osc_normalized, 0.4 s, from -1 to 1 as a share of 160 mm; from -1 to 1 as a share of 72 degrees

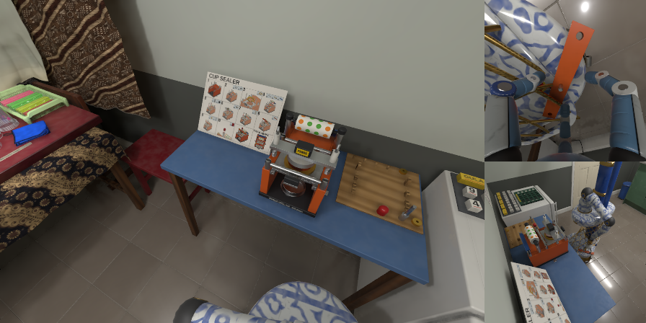R 95 189 314, -1 0 -100, 93 38 -1, 70, tips 0 -43 147, 37 21 147, -37 21 147. Base. Camera 16 176 1480, 66 21 -72, 31 -95 0

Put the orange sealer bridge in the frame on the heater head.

[0.046, -0.099, 0.004, 0.002, 0.001, -0.048, 0.02, 0.000, 0.000, 0.000, 0.000, 0.000, 0.000, 0.000, 0.000, 0.000, 0.000, 0.000, 0.000]
